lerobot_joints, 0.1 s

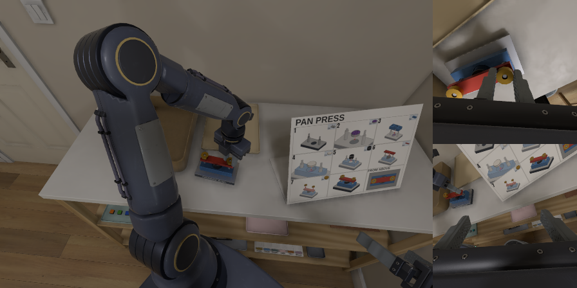R joints 7 -29 2 140 33 43 131, 306 -150 255, 52 56 -64, 42 -82 -38, 110. L joints 9 18 5 116 -29 48 -170, 387 265 90, 0 0 -100, -9 -100 0, 26. Torso joints 497. Base. Head 38 51. Camera 31 47 686, 50 39 -78, 62 -79 0
{"right_j1.pos": 7.4, "right_j2.pos": -28.7, "right_j3.pos": 1.7, "right_j4.pos": 139.6, "right_j5.pos": 33.5, "right_j6.pos": 42.6, "right_j7.pos": 131.3, "right_grip.pos": 100, "left_j1.pos": 9.4, "left_j2.pos": 18.3, "left_j3.pos": 4.5, "left_j4.pos": 116.3, "left_j5.pos": -29.3, "left_j6.pos": 47.5, "left_j7.pos": -169.9, "left_grip.pos": 23, "t1.pos": 497.2, "forward.pos": 0.0, "left.pos": 0.0, "turn_left.pos": 0.0, "pan.pos": 38.1, "tilt.pos": 50.8}

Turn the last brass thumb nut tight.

{"right_j1.pos": 7.4, "right_j2.pos": -28.7, "right_j3.pos": 1.7, "right_j4.pos": 139.6, "right_j5.pos": 33.5, "right_j6.pos": 42.6, "right_j7.pos": 131.3, "right_grip.pos": 100, "left_j1.pos": 9.5, "left_j2.pos": 18.3, "left_j3.pos": 4.5, "left_j4.pos": 116.3, "left_j5.pos": -29.3, "left_j6.pos": 47.5, "left_j7.pos": -169.9, "left_grip.pos": 37, "t1.pos": 497.1, "forward.pos": 0.0, "left.pos": 0.0, "turn_left.pos": 0.0, "pan.pos": 37.9, "tilt.pos": 50.8}
